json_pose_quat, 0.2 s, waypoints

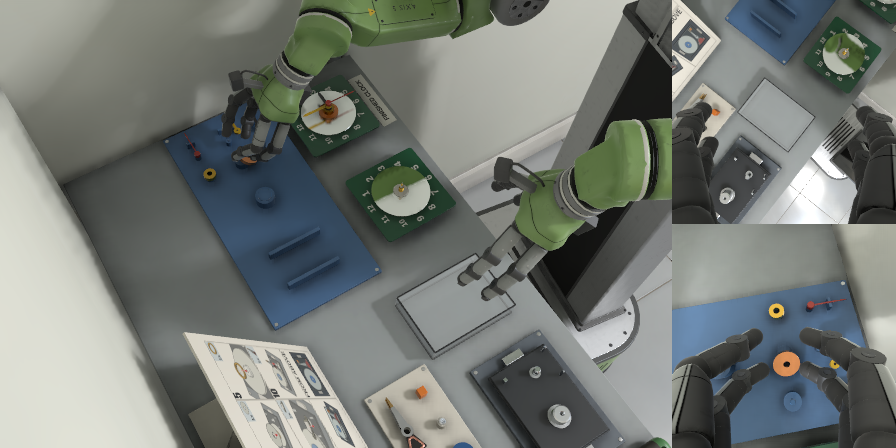R 575 -205 66, 58 -1 -82, -2 -100 0, 33, tips 19 -26 147, 18 22 147, -18 23 147, -18 -23 146. L 347 164 212, 31 -28 -91, -71 -70 -2, 126, tips 18 74 147, 18 -74 147, -18 -74 147, -18 74 147. Base. Camera 718 499 1054, -20 -45 -87, -92 39 1
{"right": {"position": [0.575, -0.205, 0.066], "rotation": [0.002, 0.953, -0.008, 0.302], "gripper": 0.033, "thumb": [0.019, -0.026, 0.147], "index": [0.018, 0.022, 0.147], "middle": [-0.018, 0.023, 0.147], "ring": [-0.018, -0.023, 0.146]}, "left": {"position": [0.347, 0.164, 0.212], "rotation": [0.074, 0.901, -0.377, 0.201], "gripper": 0.126, "thumb": [0.018, 0.074, 0.147], "index": [0.018, -0.074, 0.147], "middle": [-0.018, -0.074, 0.147], "ring": [-0.018, 0.074, 0.147]}, "base": [0.000, 0.000, 0.000]}

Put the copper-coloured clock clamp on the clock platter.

{"right": {"position": [0.570, -0.205, 0.068], "rotation": [0.002, 0.953, -0.008, 0.301], "gripper": 0.062, "thumb": [0.019, -0.039, 0.146], "index": [0.018, 0.039, 0.147], "middle": [-0.018, 0.039, 0.147], "ring": [-0.018, -0.039, 0.146]}, "left": {"position": [0.346, 0.164, 0.212]}}
